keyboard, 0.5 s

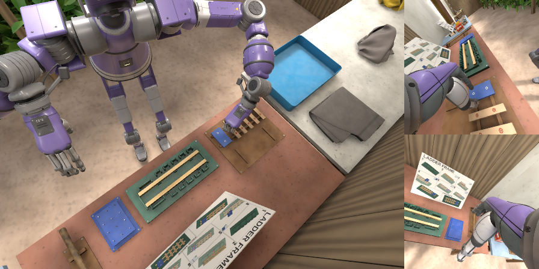R -291 588 222, 0 100 0, 42 0 -91, 96, tips 15 -12 123, 21 106 124, 4 106 125, -13 107 122. L 184 883 456, -1 100 0, 66 0 76, 15, tips 15 -26 124, 15 -68 125, 6 -44 74, -10 -41 66. Base. Camera 1770, 7 90 42, 100 -8 0

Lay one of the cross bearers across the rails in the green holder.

L> d23 f29 w18 e8
